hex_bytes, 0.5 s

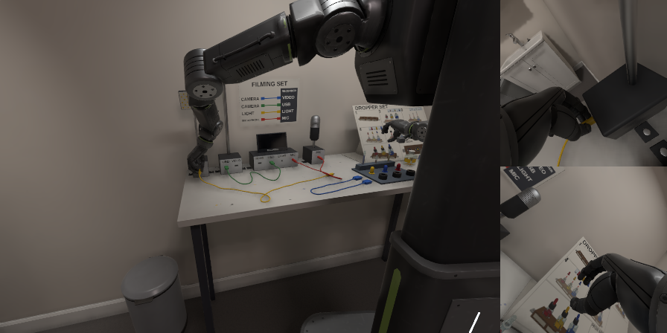R 586 197 892, 3 69 72, -13 -71 69, 30, tips 12 18 104, 20 61 105, 5 61 105, -8 33 56, -18 33 50. L -225 300 829, 13 98 16, 95 -17 24, 5, tips 9 -32 104, 19 -49 105, 5 -51 106, -9 -36 47, -18 -35 43. Base. Camera 1164, -1 33 94, 100 4 0

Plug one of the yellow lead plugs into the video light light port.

800800800800800800A0180080080080080080080080080080080080080080080081980980780B7FA7B8FFF80F7F37F38008008007FB8157EA800800800800800800800800800
